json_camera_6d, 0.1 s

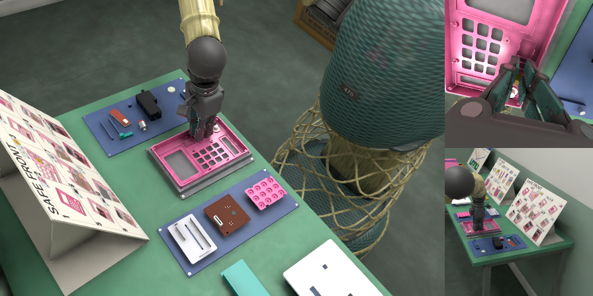R -53 -46 1014, -8 62 78, -58 -66 47, 11. Camera 799, 8 -62 -78
{"arm": {"position": [-0.053, -0.046, 1.014], "rotation": [-0.807, 0.417, -0.418, -0.585, -0.664, 0.466], "gripper": 0.011}}

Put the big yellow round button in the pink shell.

{"arm": {"position": [-0.053, -0.048, 1.012], "rotation": [-0.807, 0.416, -0.418, -0.584, -0.665, 0.466], "gripper": 0.008}}
